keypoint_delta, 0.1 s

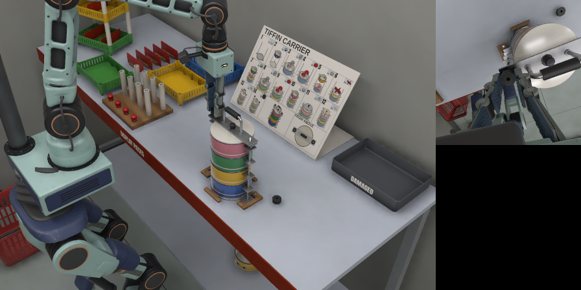R -10 764 1115, 0 100 0, 52 0 -85, 24. Base. Camera 1011, 0 63 78, 100 0 0

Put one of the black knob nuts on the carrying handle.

R500500501520500483476500517 B500500500
